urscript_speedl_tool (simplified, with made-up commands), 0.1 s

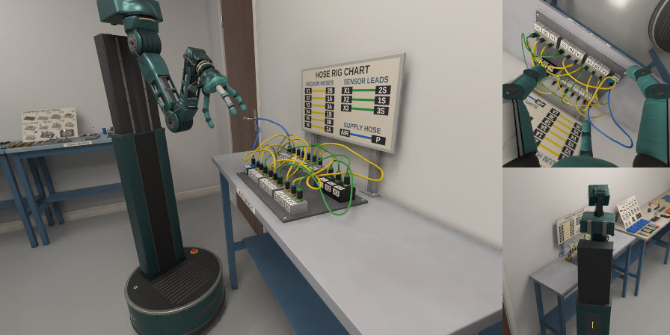R -81 85 900, 40 91 -9, -26 21 94, 135, tips 0 -76 152, 66 38 153, -66 38 152. Base. Camera 1230, -2 30 95, 100 6 0

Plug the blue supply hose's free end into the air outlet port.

halt
